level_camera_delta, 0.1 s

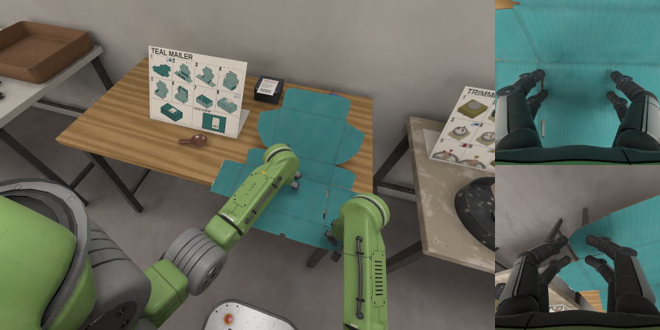R 290 698 233, 19 98 10, -76 8 64, 26, tips 18 -22 147, 18 20 146, -18 20 146, -18 -20 146. L 118 708 468, 13 91 40, 95 0 -31, 99, tips 18 58 147, 18 -57 147, -18 -58 147, -18 59 146. Base. Camera 1514, 0 80 60, 100 0 0

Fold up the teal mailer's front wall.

R478503485516543501505t500498500i500503501m500503501r500497501 L501511504500500500501i500500500r500500501 B500500500
